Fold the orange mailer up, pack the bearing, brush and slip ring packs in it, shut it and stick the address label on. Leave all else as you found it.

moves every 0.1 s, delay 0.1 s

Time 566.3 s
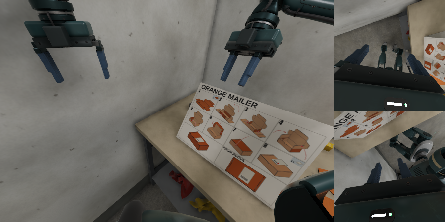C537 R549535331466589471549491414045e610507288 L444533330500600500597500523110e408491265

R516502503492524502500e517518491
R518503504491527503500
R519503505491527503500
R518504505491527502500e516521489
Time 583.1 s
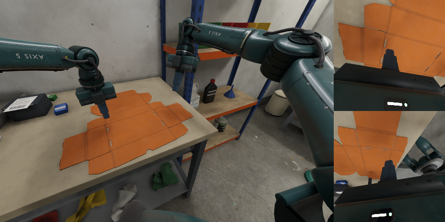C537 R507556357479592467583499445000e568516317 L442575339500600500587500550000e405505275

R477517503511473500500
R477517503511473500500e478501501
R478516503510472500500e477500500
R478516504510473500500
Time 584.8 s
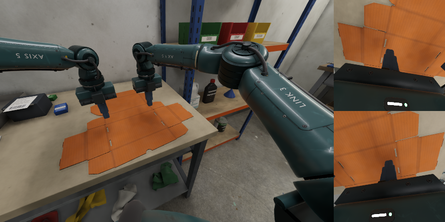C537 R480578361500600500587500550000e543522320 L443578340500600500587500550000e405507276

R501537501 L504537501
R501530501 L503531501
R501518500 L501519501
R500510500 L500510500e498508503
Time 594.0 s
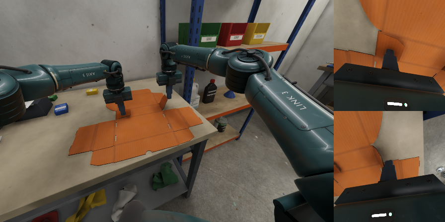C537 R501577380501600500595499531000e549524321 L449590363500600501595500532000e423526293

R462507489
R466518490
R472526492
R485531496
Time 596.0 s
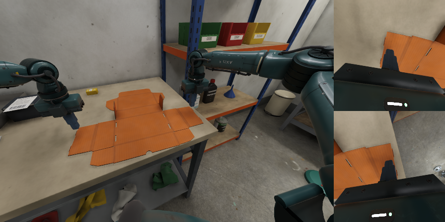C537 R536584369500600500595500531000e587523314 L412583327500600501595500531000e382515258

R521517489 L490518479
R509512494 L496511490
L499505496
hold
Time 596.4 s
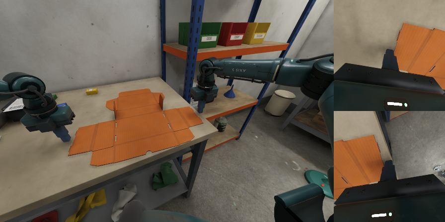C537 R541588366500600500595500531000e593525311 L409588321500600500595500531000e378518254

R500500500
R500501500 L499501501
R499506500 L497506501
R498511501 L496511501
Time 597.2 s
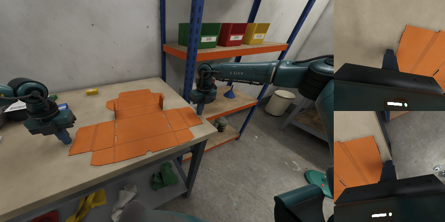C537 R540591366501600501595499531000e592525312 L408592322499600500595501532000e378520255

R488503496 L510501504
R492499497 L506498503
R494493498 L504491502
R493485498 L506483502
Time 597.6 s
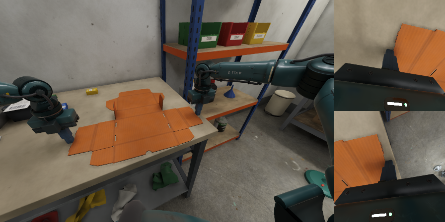C537 R538590365501600500595499531000e591525312 L410590323499600499595502532000e379519256

R490479497 L510478503
R487477496 L514477504
R484479495 L516480505e507489504
R483483495 L517483506e508490506
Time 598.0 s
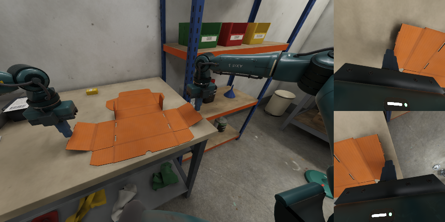C537 R536583364502600501595498531000e590522312 L412582323498600500595502532000e380517256

R484490495 L515489505e506493505
R489495497 L510495504
R501501501 L498501499
R511504501 L489503493
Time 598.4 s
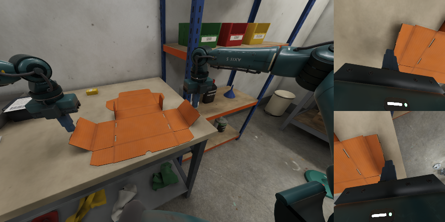C537 R533578363501600500595499531000e588520312 L415578324499600500595501532000e382514257

R509502485 L493501478
R497497466e517494488 L507498464
R482498458 L523502462
R470501461 L536507468500500499500e499495493
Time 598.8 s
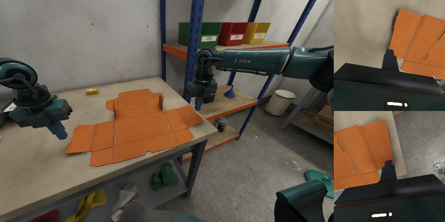C537 R534578355500600501595500531000e593519309 L415578314499600500595501531000e378514250

R463505465 L542513475e505493504
R461505466 L541517479
R460505466 L530521488
R460505467e473491509 L518520497
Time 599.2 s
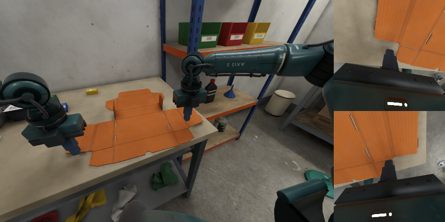C537 R518579340500600500595500531000e589516310 L432584304500600500595500531000e379512250

R461508468 L508513500
R463511470
R472517479 L500501500
R483519490
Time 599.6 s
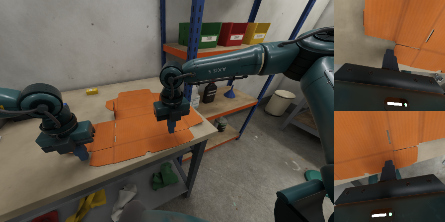C537 R502584326500600500595500531000e577514315 L435589303500600500595500531000e381513254

R493513497
R498505499
R500500500500500500500
hold
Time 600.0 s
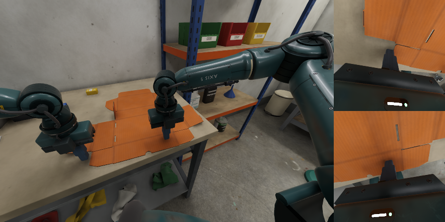C537 R499588325500600500595500531000e573516317 L435589303500600500595500531000e381514254

R500501501 L500501500
R499506500 L499505499
R498510499 L498510498
R498511499 L499510499
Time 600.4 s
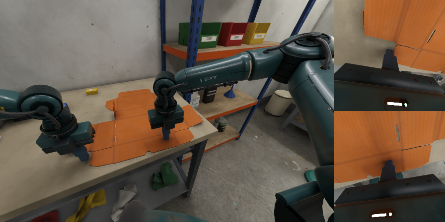C537 R499590325500600500595500531000e572516317 L435590303500600500595500531000e381514254

R499508500 L502507501
R500508500 L508504503
L513504504
L511503504
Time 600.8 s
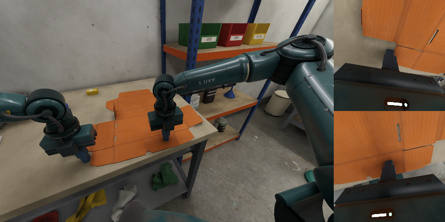C537 R499591325500600501595500531000e572517318 L436592304500600500595500532000e381515256

L508501503
L508498503
L508495503
L509488504
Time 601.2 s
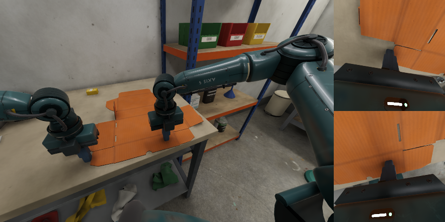C537 R499591325501600501595499531000e572517317 L436591304498600499595502532000e382514258

L511483505
L514480506e506489501
L516480506e508488503
L519482507e509489505
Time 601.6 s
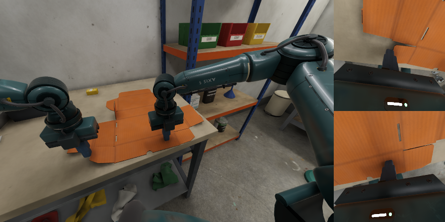C537 R499591325501600501595499531000e572517318 L439584304498600499595502532000e384511258

L522485508
L529487511
L536490513
L539500515
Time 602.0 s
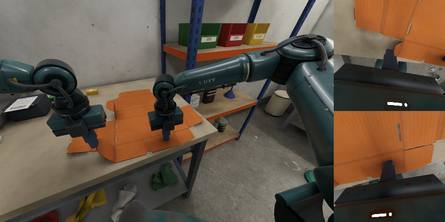C537 R499591325501600501595499531000e572517318 L447577307499600499595501532000e388507261

L538506514e529496526
L534517512e527500525
L527525510
L514532506
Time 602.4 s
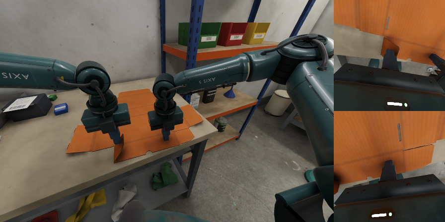C537 R499591325500600501595500531000e571517317 L464582313500600500595500531000e402506274

R499507499 L503534502
R500500500 L498523500
R505494501e506495497
R521493507e521496493
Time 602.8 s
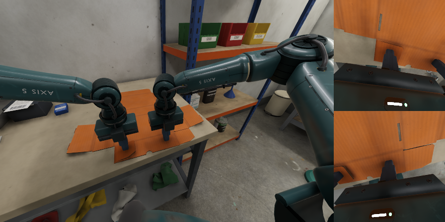C537 R500590325500600500595500531000e573517317 L465590313501600500595499531000e403510277

R537496513e536501489
R545500516e543505486
R546501516e541506484
R546501515
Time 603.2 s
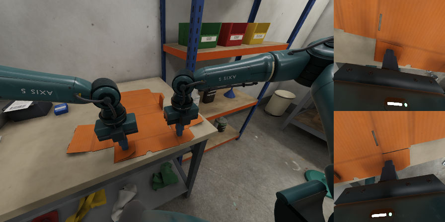C537 R514588330500600500595500531000e584517313 L465590313501600500595499531000e403510277

R543502514
R527506510
R509510504
R499511501
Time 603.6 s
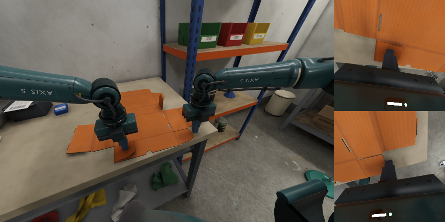C537 R529591335500600500595500531000e598521307 L465590313501600500595499531000e403510277

R496508500
R491506498
R487505497
R487505497
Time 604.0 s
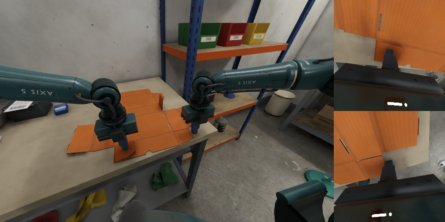C537 R528591335502600501595498531000e596521308 L465590313500600500595499532000e403510277

R489503497
R490500497
R489497497
R489490497
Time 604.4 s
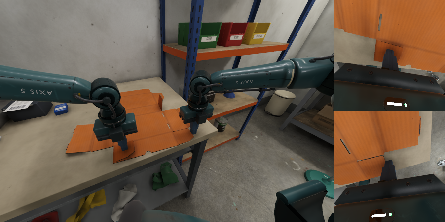C537 R527591334503600501595497531000e595521309 L464589313500600500595500531000e403509277

R487484497
R484481496e494489500
R483481495
R486482497
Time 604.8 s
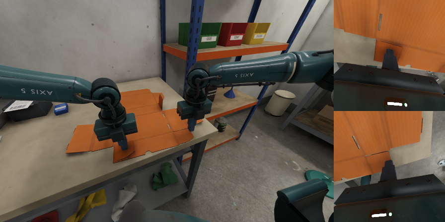C537 R523585333501600501595499531000e594518309 L464590313500600500595500531000e403510277

R485483496
R478484494
R470487491
R464496490e469489509
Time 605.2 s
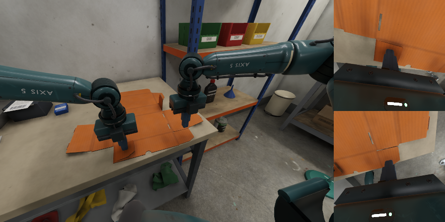C537 R515577330500600500595500531000e589514310 L464590313500600500595500531000e403510277

R463507489
R467518490
R473526492
R486530496
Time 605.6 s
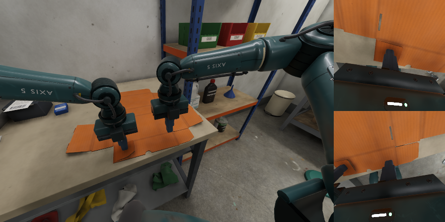C537 R501581325500600500595500531000e576512314 L464590313500600500595500532000e403510277

R496530500
R501519501
R502506501 L500508500
R505494503 L497502499
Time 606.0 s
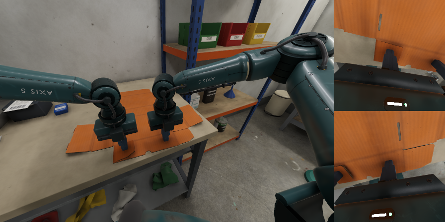C537 R499590325500600500595500531000e571516317 L464590313500600500595500532000e403510277

R511486505 L492494497
R520479507e521490490 L483483494e487491484
R528476510e527490488 L476475491e481488477
R526481520 L472478486
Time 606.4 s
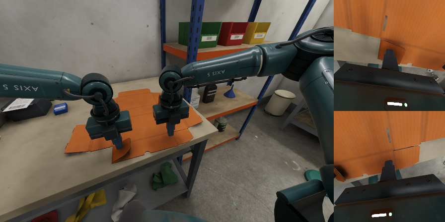C537 R507582328500600500595500531000e580513313 L458584311500600500595500531000e398507271

R517489529500500500540 L474485483497500499500
R499496535500500500540 L484493477491500497500
R483501535500500500540 L497498472485500495500
R469504525500500499540 L508502472482501495500
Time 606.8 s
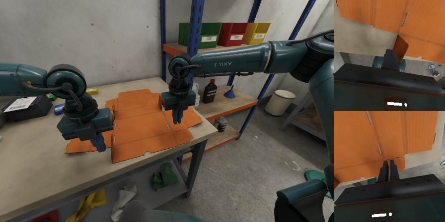C537 R508580341500600500595501531015e578515315 L451580301504599489595499531000e390508263

R460504514501500499540e457500510 L514502476482500495500e504506509
R456505507501500500540e456500508 L518502486486500495500e509504513
R457509504501500500540 L517501495491500497500
R461518500500500500538 L512501501495500498500
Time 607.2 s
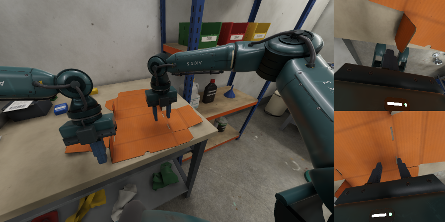C537 R490582345501600500595500531051e560516319 L458580295510595469595500531000e393510268

R467523497 L505500501
R480517497 L501500500500500500500
R492507499501500501500
L500500500
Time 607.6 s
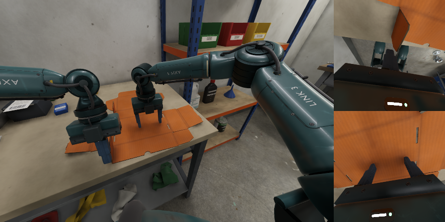C537 R481589344500600500595500531080e551520320 L459580295511594467595500531000e394511269

hold
hold
hold
R501505500
R501510500
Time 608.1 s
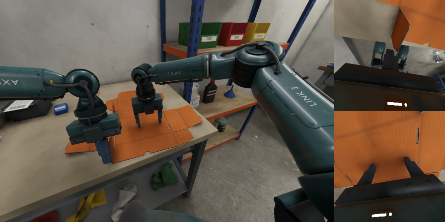C537 R481589344500600500595500531080e552520320 L459580295511594468595500531000e394511269

R500515500
R500516500
R500517500
hold
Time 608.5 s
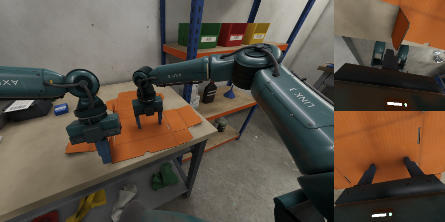C537 R481591345499600501595501531080e552522321 L459580295510594468595500531000e394511270

hold
hold
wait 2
L499501503
L498501504
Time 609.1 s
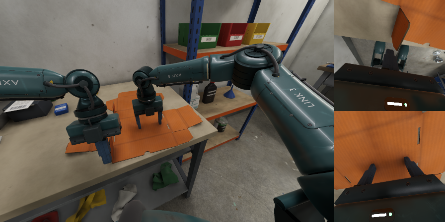C537 R481591345499600501595501531080e552522321 L459580295510594468595500531000e394511270

hold
hold
hold
R500506500 L500490502
R500492500 L501480504501500500500
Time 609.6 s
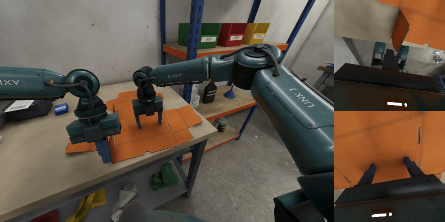C537 R481591345499600501595501531080e552522321 L459580296510594468595500531000e394511270

R501471500e500484495 L505475514506500502500
R503452499500500500460e504475492 L510477524513500504500
R516452496500500500460 L514490534520500507500
R531462494500500500460 L515507539522500508500e524484509
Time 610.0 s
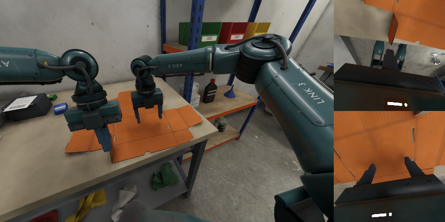C537 R482580344500600500595500531079e553516319 L461571301508597476595500531000e397506269

R545479491500500500460 L513526531516501506500e521496514
R552493489500500500460 L509538520509500503500e513508516
R554502488499501499460 L504539509e506513514
R554504488499501499460 L501531503e502511509
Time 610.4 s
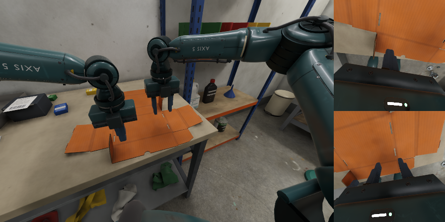C537 R499569341499600501595500531043e570510315 L466579313500600499595501531000e405504274

R554507488499500500466 L500517500
R551513489
R539528491
R526540494e522517493
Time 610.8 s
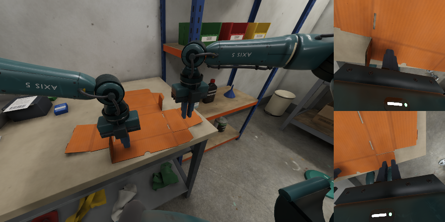C537 R521572336499600500595501531007e592514308 L467588314500600500595500531000e406507277

R513540497
R504531499
R500517499
hold
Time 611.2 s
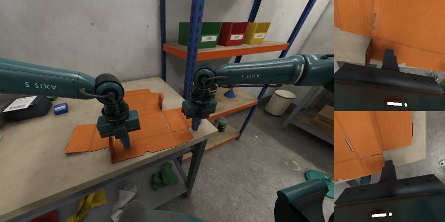C537 R528588334500600500595500531000e597521307 L467587314500600500595500531000e406507277

R500501500
hold
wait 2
L500500499
L500500498
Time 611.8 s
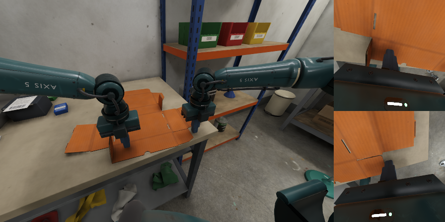C537 R528589334500600500595500531000e597521307 L467587314500600500595500531000e406507277

hold
hold
hold
R500504500 L501507499
R501508501 L502512499
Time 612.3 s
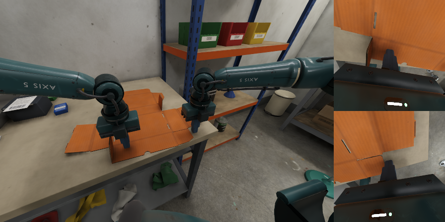C537 R528589334500600500595500531000e597521307 L467588313500600500595500531000e406507277

R500510500 L501513499
R497507499 L500509500
R492506497 L500506500
R488505496
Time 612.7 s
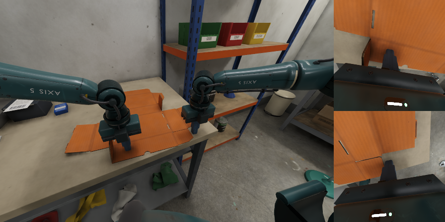C537 R528591335500600501595500531000e597522308 L467591313500600500595500531000e406508278

R488504496
R492503497
R493500498
R492496497
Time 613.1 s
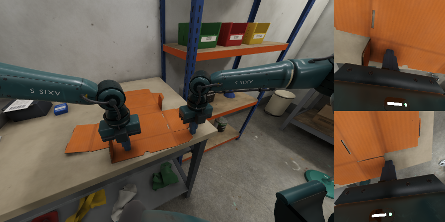C537 R526591334501600501595498530000e595521309 L467591313499600500595501531000e406508278

R491490497
R489484497
R487481496
R485480496e492488500
